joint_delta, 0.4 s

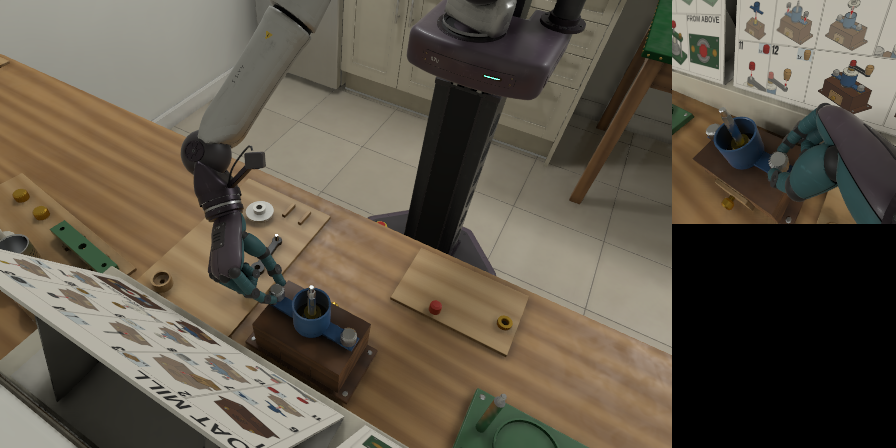R joints 24 76 6 56 -118 -55 117, 696 -42 118, -16 65 -74, 97 23 0, 11, tips 15 28 124, 15 62 125, 7 45 62, -10 43 56, -22 41 51. Torso joints 798. Base. Camera 1005 242 730, -58 -33 -74, -52 85 3

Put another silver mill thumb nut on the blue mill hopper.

R509492514547543558486489t502517495i503485495m500500500r500499500l500500500 B500500500
